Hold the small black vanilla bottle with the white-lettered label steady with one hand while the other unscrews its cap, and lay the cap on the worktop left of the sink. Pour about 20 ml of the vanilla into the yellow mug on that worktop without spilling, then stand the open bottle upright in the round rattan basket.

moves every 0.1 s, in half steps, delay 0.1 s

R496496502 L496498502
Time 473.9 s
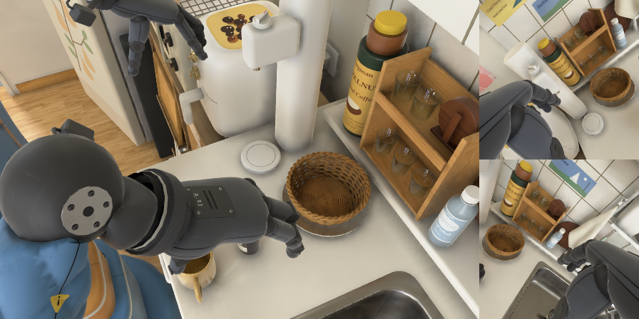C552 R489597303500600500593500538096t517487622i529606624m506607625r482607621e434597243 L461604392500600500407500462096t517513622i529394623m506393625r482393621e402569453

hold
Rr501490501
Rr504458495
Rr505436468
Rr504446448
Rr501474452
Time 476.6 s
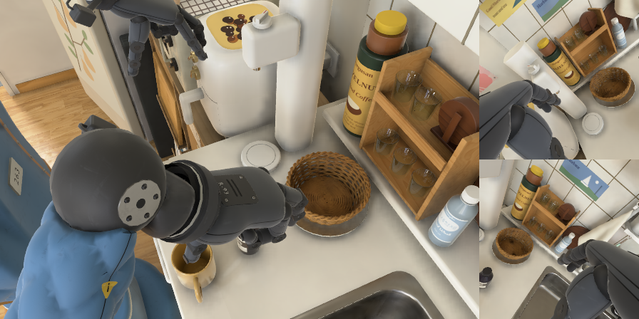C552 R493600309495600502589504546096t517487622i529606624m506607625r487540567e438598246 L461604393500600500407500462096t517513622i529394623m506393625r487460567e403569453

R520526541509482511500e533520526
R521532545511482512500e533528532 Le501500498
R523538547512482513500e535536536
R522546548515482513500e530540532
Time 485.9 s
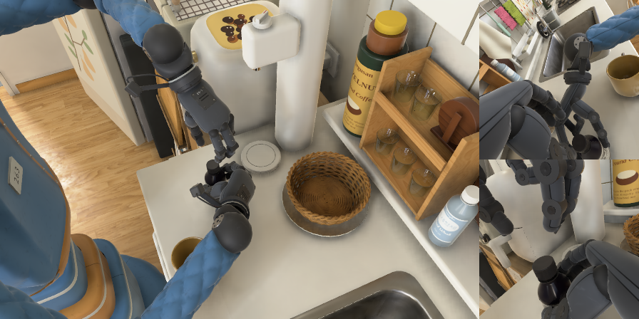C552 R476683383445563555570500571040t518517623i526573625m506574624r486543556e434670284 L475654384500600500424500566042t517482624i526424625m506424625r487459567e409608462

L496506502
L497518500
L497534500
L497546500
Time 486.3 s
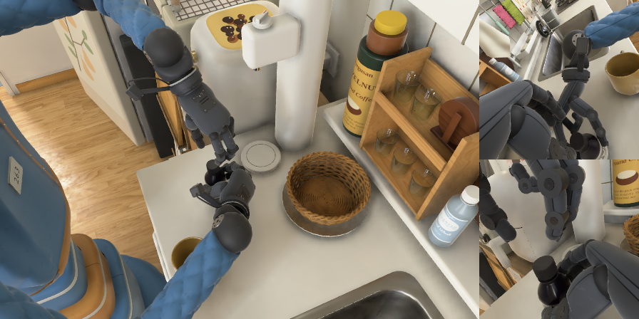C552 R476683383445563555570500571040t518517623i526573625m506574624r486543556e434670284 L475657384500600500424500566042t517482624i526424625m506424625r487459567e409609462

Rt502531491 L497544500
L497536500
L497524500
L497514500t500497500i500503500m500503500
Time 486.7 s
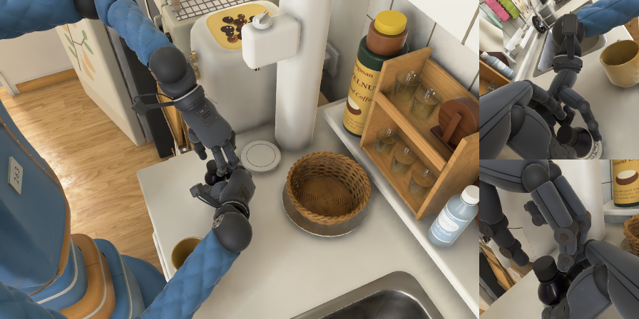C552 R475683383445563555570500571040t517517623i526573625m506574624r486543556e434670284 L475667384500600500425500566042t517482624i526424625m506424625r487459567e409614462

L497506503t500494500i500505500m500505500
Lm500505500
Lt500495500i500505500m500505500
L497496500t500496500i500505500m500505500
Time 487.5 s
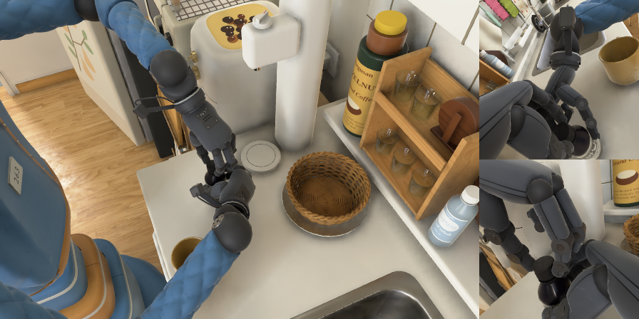C552 R475683383445563555570500571040t517517623i526573625m506574624r486543556e434670284 L475668385500600500424500566023t517473624i525433625m506435625r487459567e409615462

Lm500505500
Li500499500m500506500
Lt500493499i500503500m500502499r500500499
Lt502481495i499509498m500506496r500500497
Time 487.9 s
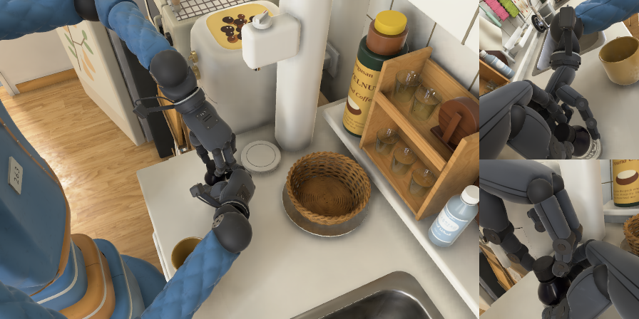C552 R475683384445563555570500571040t517517623i526573625m506574624r486543556e434670284 L475668385500600500424500566022t517475623i525433624m506439625r487459567e409615462

Lt502479495m500506496
Lt502484496r500500497
Lt502482495i499509498m500508497r500500497
Lt502479494i499511497m500509496r500500497
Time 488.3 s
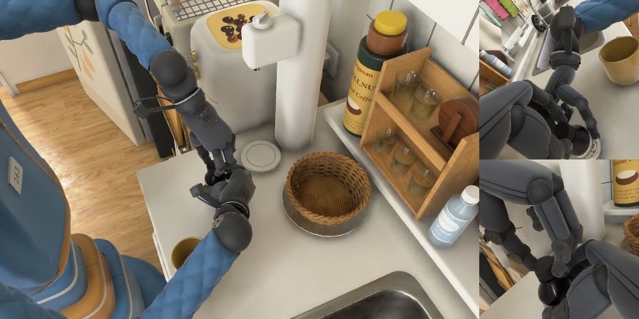C552 R475683383445563555570500571040t517517623i526573625m506574624r486543556e434670284 L475668385500600500424500566018t517471623i525434624m506439624r487459564e409615462

Lt502479493r500500497
Lt503478493i499513497m500511496r500500497
L497496500501496498500t503477492i499513496m500511495
L497496500501488498500i499514496r500499497
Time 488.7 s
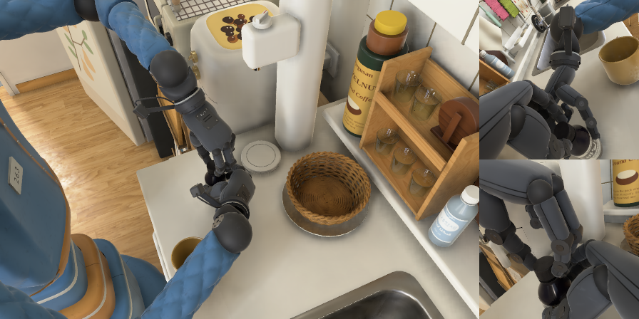C552 R475683383445563555570500571040t517517623i526573625m506574624r486543556e434670284 L475668385500600500424500565018t516471623i525434625m506439624r487459560e409615462

L496496499500478500500t503476492m500511495
L496496499500468500500r500499498
L497496500500464500500t505474491m500512495r500499499
L497496500500464500500t507473490i499514496m500513494r500499499
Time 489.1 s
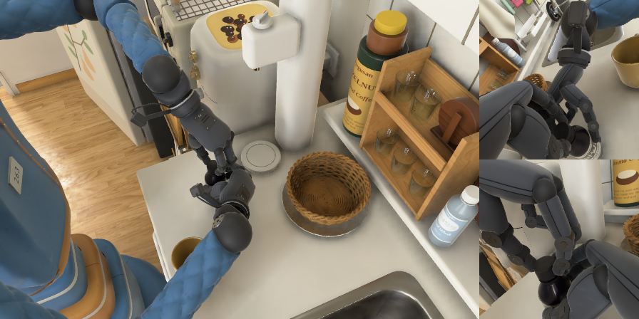C552 R475683383444563555570500571040t516517623i526573625m506575624r486543556e434670284 L475668384500600500413500550017t514471623i525435625m506439625r487458557e409614461

L497496500500462500500t508470488i499515495m500515493
L497496500500460500500
L497496500500458500500t510470489
Rt505531492i499484496m500483494 L496496502500450500500t512470489
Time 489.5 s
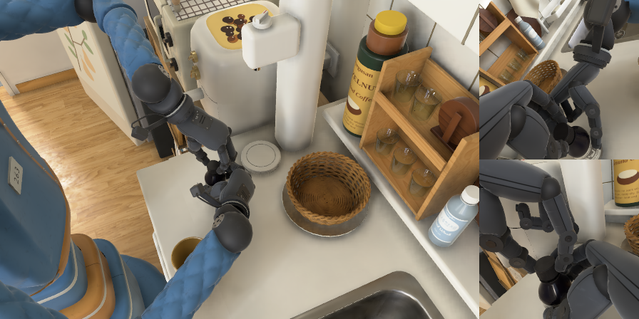C552 R475683383444563554570500572040t515518623i526574625m506575625r486543556e434670284 L475668384500600500403500523016t511470623i525436624m506439625r486457557e411614459

L496496502500440500500
L497496500502426501500
L497496500502412501500t513470488
L497496497500400500500
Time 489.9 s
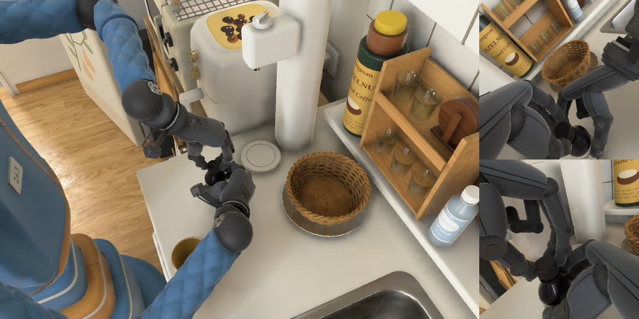C552 R476683383444563554570500572040t517517623i526573625m506575624r486543556e434670284 L475668385500600500406500466017t518471624i525435625m506441624r486457557e416614447

L497496497500394500500
L497496497502410501500t504470488i499517494m500511494
L496498499502432501500t502477492i499513496m500508496e508498430
L497498500501462498500t500492498i500505499m500503499
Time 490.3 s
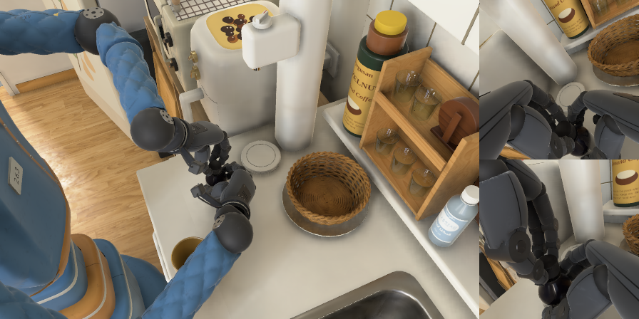C552 R476683383444563555570500571040t517518623i526574625m506575624r486543556e434670284 L474668384499600500443500418016t520471624i525434625m506441624r486457557e419616432

Lt500501500i500499500m500499500
L499498502500498500500t501501500i500499500m500499500
Lt501501500i500498500m500499500
L497498500t501501500i500498500m500498500
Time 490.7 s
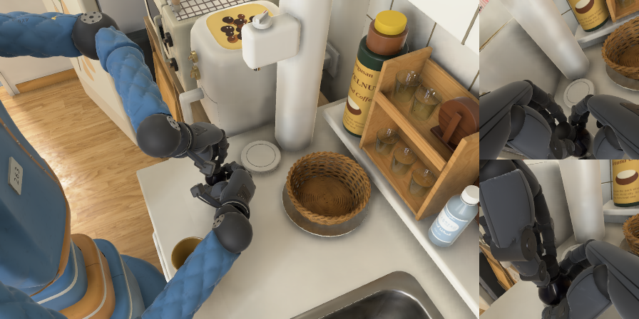C552 R476683383444563555570500571040t517518623i526574625m506575624r486543556e434670284 L474668384500600501452501412021t519473624i525432625m506439624r486457557e419615427

Lt501505500i501495500m500493500r500501502
Lt499509500i501492500m500485500r500501505
Lt498507500i500495500m500485500r500501505
Lt498503500i500499500m500492500r500501505
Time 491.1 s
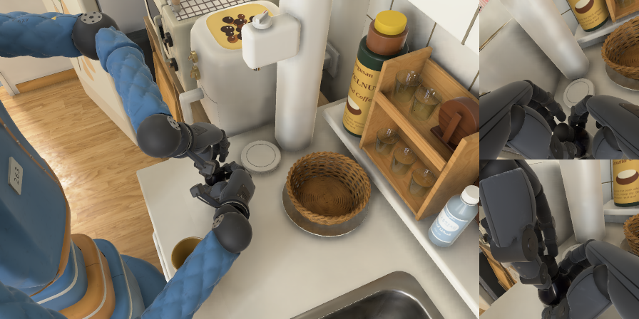C552 R475683383444563555570500571040t517517623i526574625m506574624r486543556e434670284 L474668384500600501452500412035t519479624i526426625m506430625r487458560e419615427

Lt498500500m500499500r500501505
Lm500502500r500501505
L497496500500504500500m500502500
L497496500500524500500
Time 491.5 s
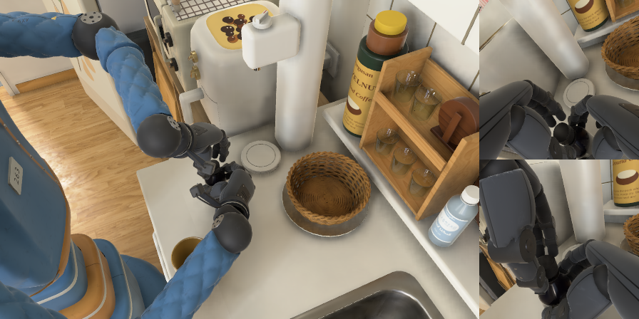C552 R475683383445563555570500571040t517517623i526574625m506574624r486543556e434670284 L474668384500600501452500412038t517481624i526427625m506426625r487460566e419615427

L497498503500546500500
L498498506500568500500
L497498503499584502500e486500580
L499496502497590500500e480514584
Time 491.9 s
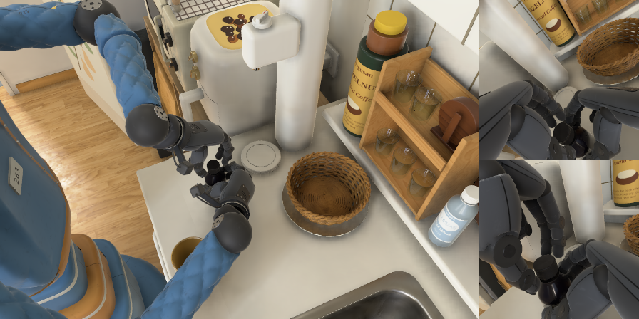C552 R475683383445563555570500571040t517517623i526573625m506574624r486543556e434670284 L475668384500600501421500439038t517481624i526427625m506426625r487460567e418613436

L497498503498590499500
L497498503500590500500
L499498502500590500500
L499496502497588500500
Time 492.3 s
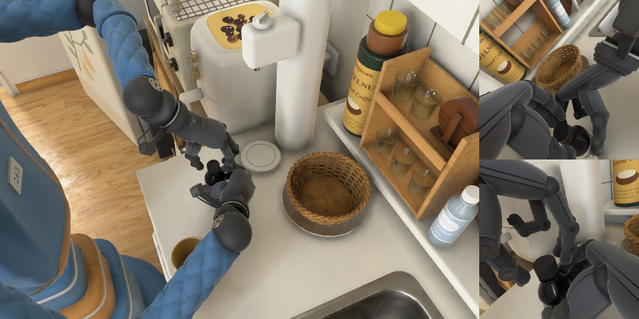C552 R475683383445563555570500571040t517517623i526573625m506574624r486543556e434670284 L475668384500600501400500503038t517481624i526427625m506426625r487460567e414613453

L499496502497586500500
L500496500498572499500
L502496501498554499500t500497500i500503500m500502500
L500496500497532500500t500494500i499506500m500505500
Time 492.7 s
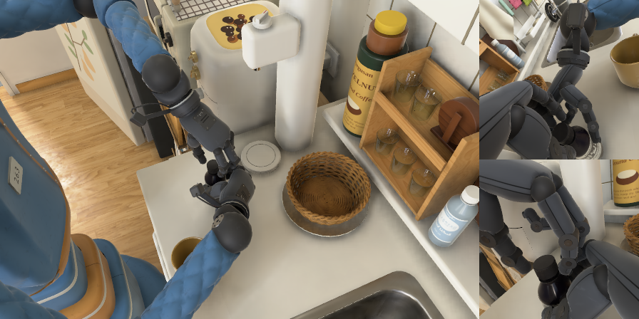C552 R475683384445563555570500571040t517517623i526573625m506574624r486543556e434670284 L475668384501600500421500561037t517480624i526427625m506427625r487460567e409613462

hold
Lt500495500i499506500m500505500
Lt500495500i499506500m500505500
Lt500495500i499506500m500505500
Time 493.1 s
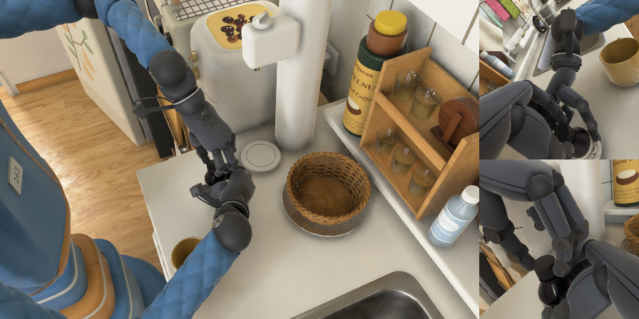C552 R475683384445563555570500571040t517517623i526573625m506574624r486543556e434670284 L475668384500600499424501565025t517475624i525433625m506432625r487460567e409614462

Lt500500499i500502500m500505500
Rt502531492m500485495 Li500501499m500505500
Lm500505500
Lm500505500
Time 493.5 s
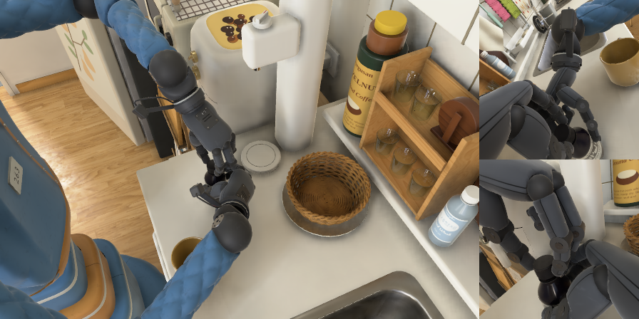C552 R475683384445563555570500571040t517517623i526573625m506574624r486543556e434670284 L475668384500600499424501565023t517475623i525435625m506438625r487460567e409614462

Lt501489498i499507498m500504498r500500499
Lt502479495i499512497m500507496r500500497
L496498502500498500500
L496496502500480500500t502478494i499512497m500508496r500500497
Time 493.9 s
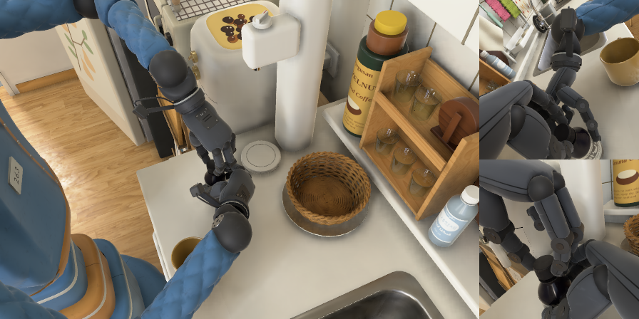C552 R475683384445563555570500571040t517517623i526573625m506574624r486543556e434670284 L475668384500600499424501565019t517473623i525436625m506439624r487460565e409614462

L496496502502456501500i499513496r500500497
L494498500502436501500m500509496r500500497e509498484
L496498499501422498500t504477492i499515495m500510495r500500497
L496498499500412500500t504474490i499516494m500512494r500500497
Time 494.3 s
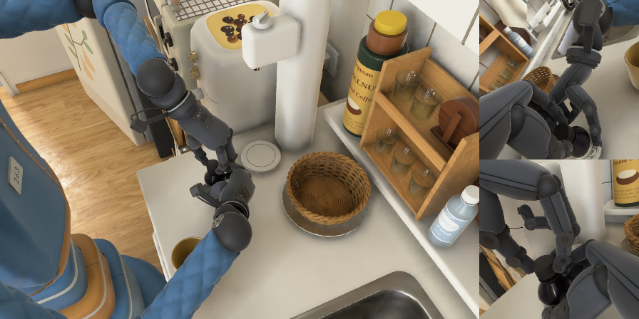C552 R475683384444563555570500571040t517517623i526573624m506574624r486543556e434670284 L475668384500600500403500525018t516472623i525436625m506439624r487460561e411613459

L497496500500408500500t505471489i499517494m500513494
L497496500500408500500r500499497
L496496499502410501500e524512420
L496496499502410501500
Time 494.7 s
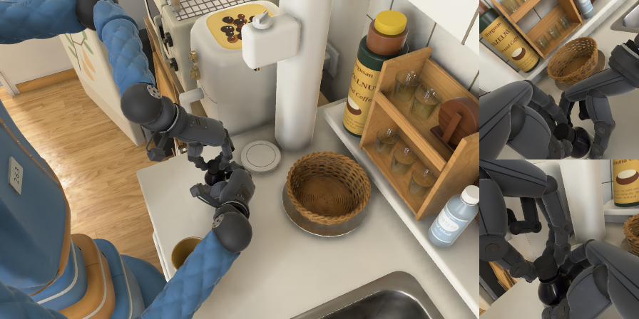C552 R475683384444563555570500571040t517517623i526573624m506574624r486543556e434670284 L475668384500600500406500466018t516472623i525436625m506440624r487459558e415613449

L496496499500410500500
L496496499500422500500r500499499
L496496499502440501500
L496496499502466501500t505472490m500512495r500499499
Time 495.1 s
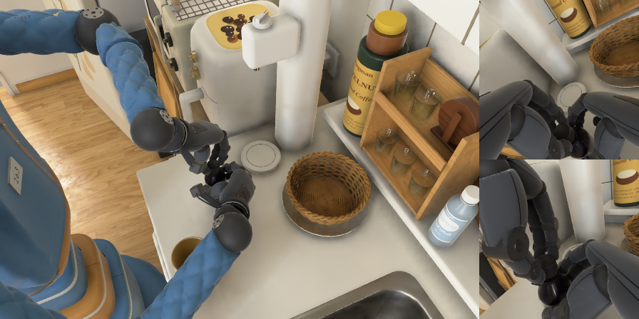C552 R475683383444563555570500571040t517517623i526573624m506574624r486543556e434670284 L474668384500600500444500417018t516472623i525436625m506440624r487458557e419616432

L496496499500488500500t504480493i499513496m500508496
Lt504480494
hold
Lt503482495i499511497m500507497
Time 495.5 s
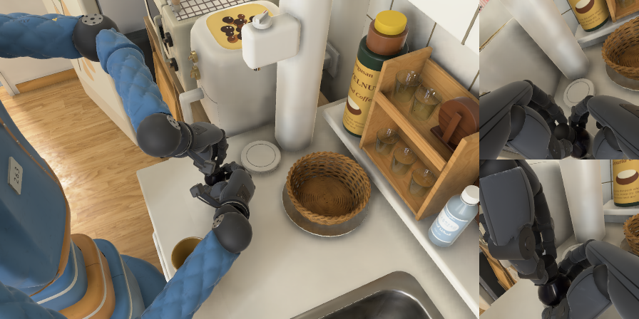C552 R475683383444563555570500571040t517517623i526573624m506574624r486543556e434670284 L474668384500600500452500412018t516472623i525436625m506439624r486457556e419616427

Lt501492498i500505499m500503499
L499498502500504500500t500501500i500499500m500499500
L499498502500520500500m500499500
L499498502500542500500t500502500i500498500m500499500
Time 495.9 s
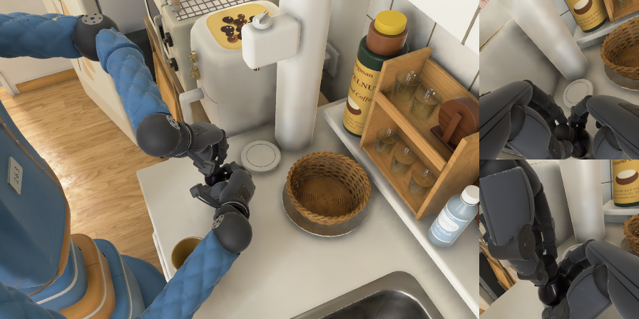C552 R475683383445563555570500571040t517517623i526573624m506574624r486543556e434670284 L474668384500600500449500414021t516474623i525434625m506438624r486457556e419616427

L497498503500564500500t500502500i500498500m500498500
L497498503497582500500t500504500i500496500m500495500r500500501
L497498503497590500500t500507500i501493500m500488500r500501505
L499496502500590500500t500505500m500489500r500502507
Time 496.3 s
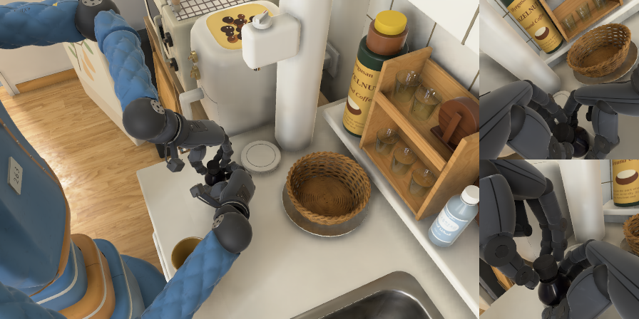C552 R475683383444563555570500571040t517517623i526573624m506574624r486543556e434670284 L475668384500600500413500451027t516477623i525431625m506435624r486457556e417613440

L499496502500590500500m500493500r500502508
L499498502499590502500m500499500
L499496504497588500500t501500500r500500504
L499496502498588499500r500500502e481488540
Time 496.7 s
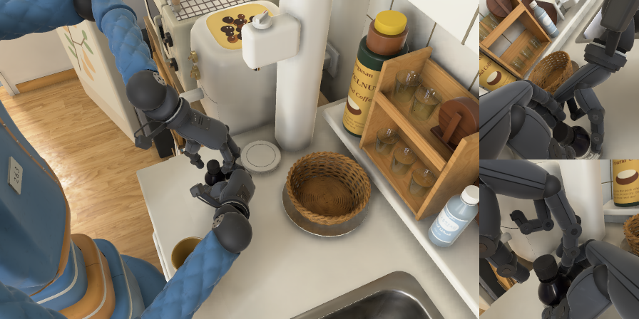C552 R475683383444563555570500571040t517517623i526573624m506574624r486543556e434670284 L475668384499600501401499517038t516481623i526426625m506426624r487460565e413611455

L500496503498576499500
L502494501497558500500t500499500i500503499m500501500e495494509
L500498500497536500500t500495500i499507499m500505500
hold
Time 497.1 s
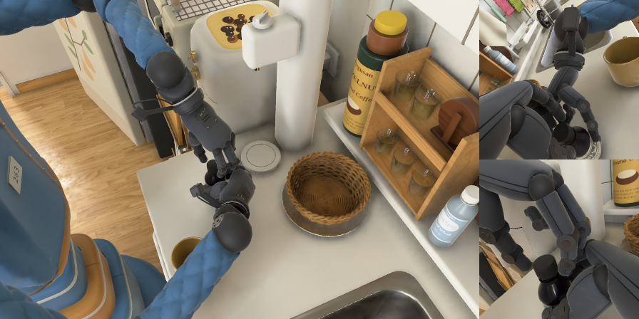C552 R475683383445563555570500571040t517517623i526573624m506574624r486543556e433670284 L475668384500600500423500563036t517480623i526427625m506427624r487460566e410609461

L499498502500502500500m500505500
Lt500497500i500504500m500505500
Lt500497500m500505500
Lt500496500i500504500m500505500
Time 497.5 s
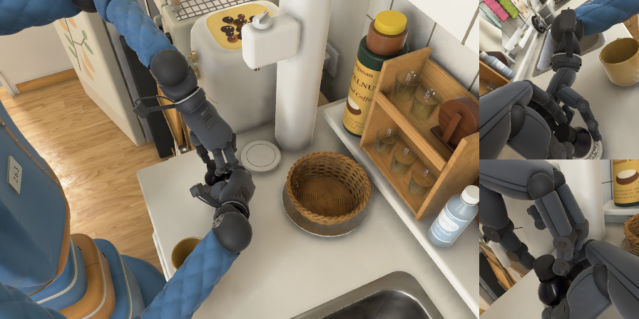C552 R475683384444563555570500571040t517517623i526573624m506574624r486543556e433670284 L475668384500600500425500566024t517475623i525434624m506434625r487460566e410609461

L496498502t500501500i500499500m500505500
Lm500505500
Lm500505500
L497498500t500497500i500501500m500501500
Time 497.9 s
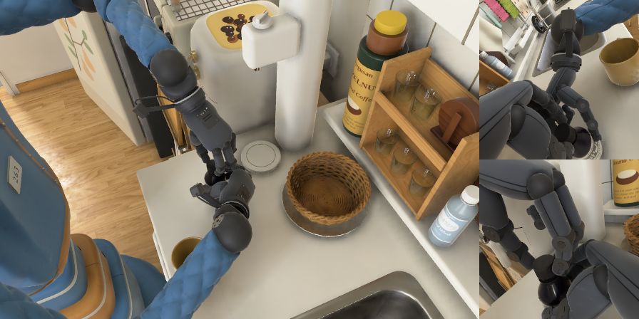C552 R475683384444563555570500571040t517517623i526573624m506574624r486543556e433670284 L475668384500600500425500566023t517476623i525433624m506439625r487460566e410609461

Lt501488498i500506499m500504498r500500498
Lt501484496i499507498m500505496r500500497
L496498502500484500500i499507498m500507496
L496498502500460500500t502484495i499508497m500508496r500500497
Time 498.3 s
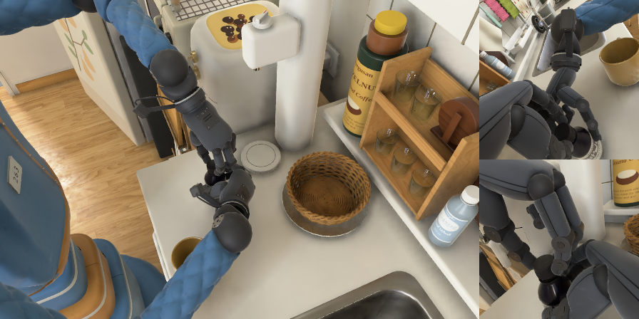C552 R475683383444563555570500571040t517517623i526573624m506574624r486543556e433670284 L475668384500600500424500565019t517473623i525435624m506440624r487460564e410609461

L496498499500438500500t502481494i499510497m500510496r500500497e506508490
Rt502532491i499485497 L496496499500420500500t503480494e513520476
L496496499500410500500t503477493i499512497m500511495r500500497
L496496499500408500500t504474491i499514496m500513494
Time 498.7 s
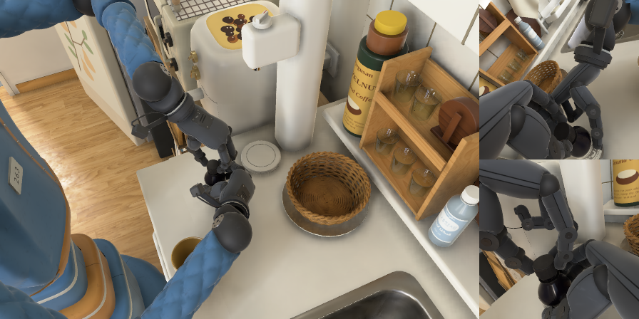C552 R475683383444563555570500571040t517517623i526573624m506574624r486543556e434670284 L475668385500600500402500519018t516472623i525435624m506440624r487460561e411610459

L497496497500408500500t504472490r500499497
L497496497502410501500
L496496499502410501500i499514495r500499498
L496496499502408501500r500499498
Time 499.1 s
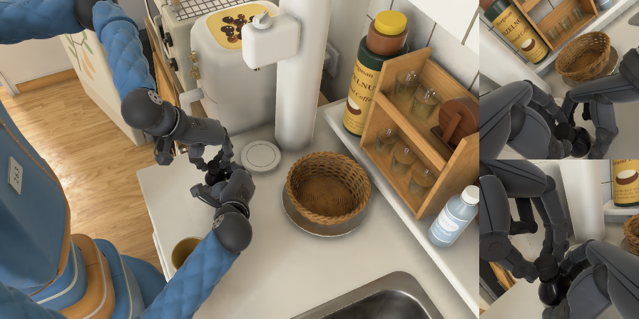C552 R476683383444563555570500571040t517517623i526573625m506574624r486543556e434670284 L475668384500600499412500453017t516472623i525436624m506440624r487459558e416611445

L496496499502420501500
L496498499500438500500t504475492i499513496m500511495r500499499
L497498500500462500500t502488497i500506498m500505498
Lt500501500i500499500m500499500r500501501
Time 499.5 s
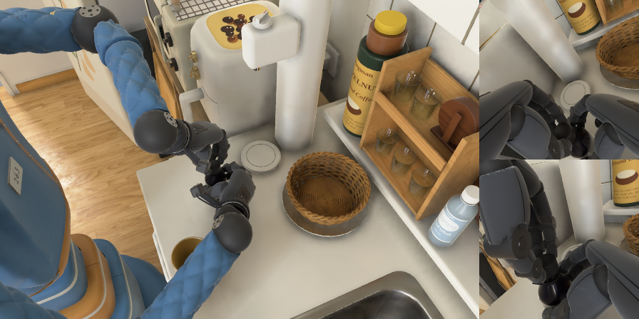C552 R476683383444563555570500571040t517517623i526573625m506574624r486543556e434670284 L474668384500600499449500414017t516472623i525435624m506440624r486458556e419613429

Lt500501500r500501501
Lt500501500i500498500m500499500
Lt500501500i500498500m500498500
Lt500503500i500496500m500496500
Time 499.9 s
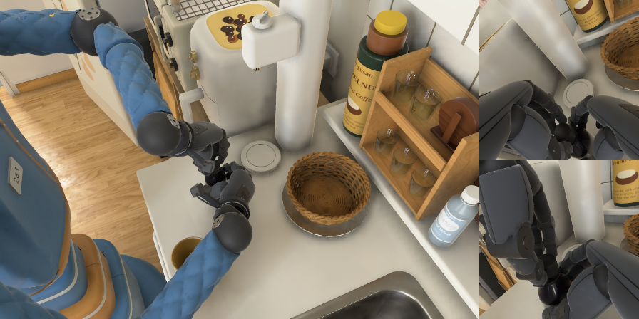C552 R475683383444563555570500571040t517517623i526573625m506574624r486543556e434670284 L474667384500600500451500413022t516474623i525433624m506438624r487459557e419613427

Lt501508500i501493500m500488500r500501504
Lt501507500i500495500m500486500r500501505
Lt501504500m500492500r500500507
Lt501500500m500498500r500500506
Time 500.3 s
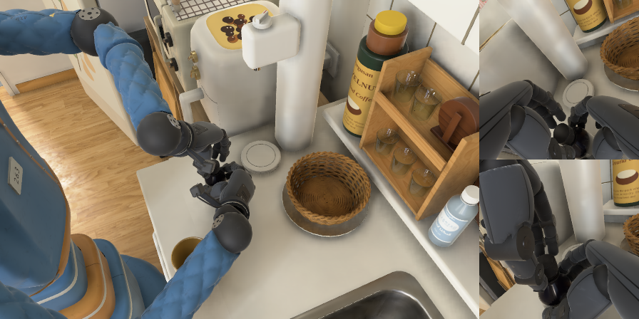C552 R475683383444563555570500571040t517517623i526573625m506574624r486543556e434670284 L475667384500600500451500413038t516481623i526427624m506426624r487460561e419613427

L496498502500516500500
L496498502500538500500t500499500i500499500
L497496503500562500500r500500501
L497496503500580500500e488506575
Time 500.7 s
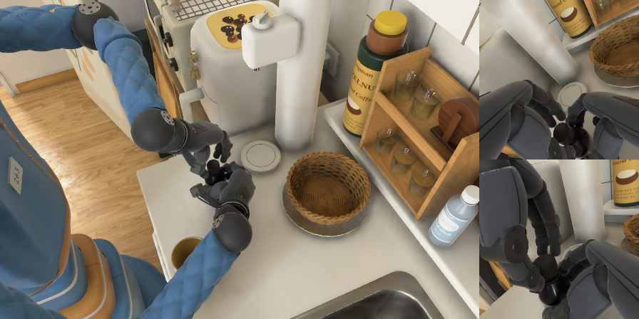C552 R475683383444563555570500571040t517517623i526573625m506574624r486543556e434670284 L474668384500600500435500424037t517480623i526427624m506426624r487459566e419612431

L497498503500588500500
L497498503498590499500
L499496502498592499500
L499498502499592502500e475506565
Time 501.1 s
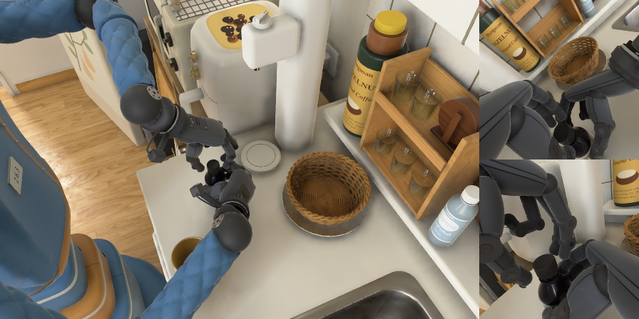C552 R475683383444563555570500571040t517517623i526573625m506574624r486543556e434670284 L475667384500600500402500481037t517480623i526426624m506426624r487459566e415611448

L499498502499588502500
L499498502497586500500
L499496502498576499500e488492526
L502496501498562499500
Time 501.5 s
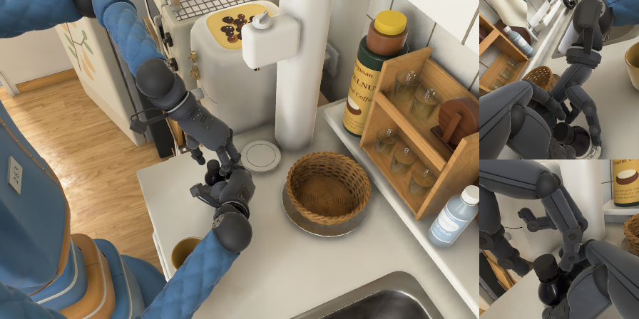C552 R475683383444563555570500571040t517517623i526573625m506574624r486543556e434670284 L475668384500600501411499546037t517480623i526426624m506426624r487459566e410612460

L502496501497540500500t500495500i500504500m500504500
hold
Li500504500m500504500
Lt500496500i500504500m500504500
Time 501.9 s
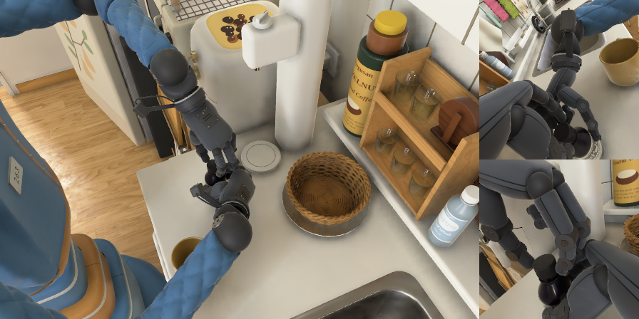C552 R475683384444563555570500571040t517517623i526573625m506574624r486543556e434670284 L475667384500600500425500566030t517476623i526429624m506429624r487459566e410611462

Li500504500m500504500
Lt500497500i500504500m500504500
Lt500496500i500504500m500504500
Lt500501500i500499500m500504500
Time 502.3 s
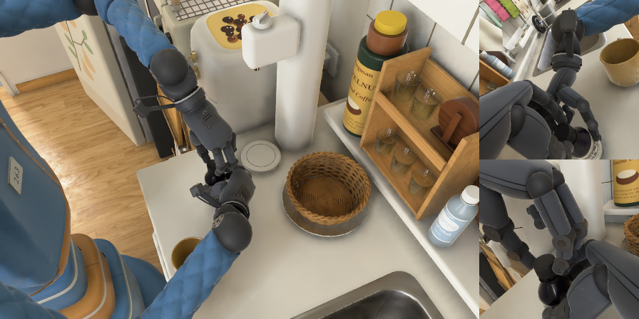C552 R475683383444563555570500571040t517517623i526573625m506574624r486543556e434670284 L475667384500600500424500565023t517474624i525433625m506434624r487459566e409611462

Lm500504500
Lm500504500
Lm500505500
Lm500505500
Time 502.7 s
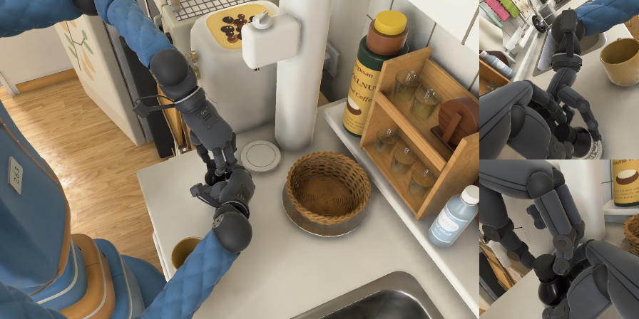C552 R475683384444563555570500571040t517517623i526573625m506574624r486543556e434670284 L475667384500600500424500565024t517475624i525432625m506438625r487459566e409611462

Lt501492499i500503500m500502499
Lt501484496i499506498m500504497r500500497
Li499507498m500504497
Lt501486496m500507497
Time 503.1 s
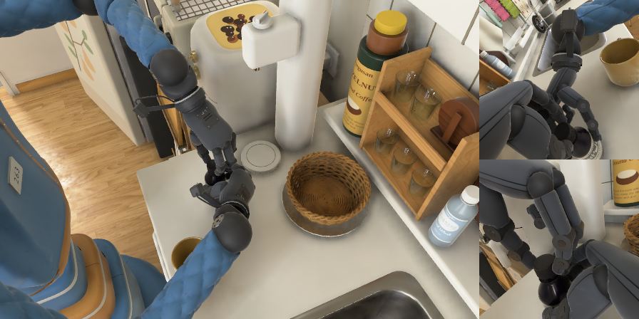C552 R475683383444563555570500571040t517517623i526573625m506574624r486543556e434670284 L475667384500600500424500565019t517472623i525434624m506439624r487459565e409611462

L496496499500486500500t502484495i499508498m500508496r500500497
L496496499500464500500t502481494i499509497m500510495
L496498499501442498500m500510496r500500497e506508487
L496498499501422498500t503478493i499511497m500511495r500500497e512520474
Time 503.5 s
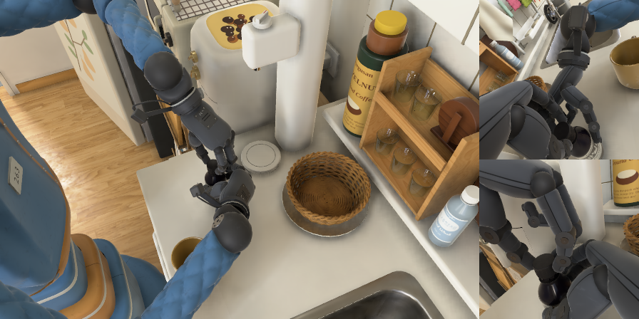C552 R475683383444563555570500571040t517517623i526573625m506574624r486543556e434670284 L475667384500600500414500550018t517471623i525434624m506439624r487459562e410610461

L496498499500410500500t503475492i499512497m500512495
L497496500500408500500t503473490i499514497m500513494r500499497
L496496499500410500500i499514496
L497496497501410498500m500514493r500499498
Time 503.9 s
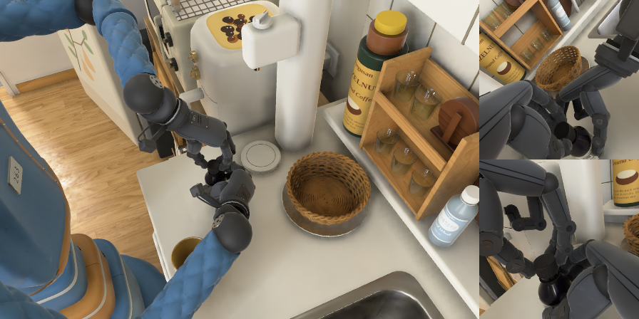C552 R475683383445563555570500571040t517517623i526573625m506574624r486543556e434670284 L475667384500600499401500487017t516471623i525434624m506439624r487459558e413613453

L498496499503408500500t504473490r500499499
L497498500502408501500
L496498499500420500500
L496498499500436500500
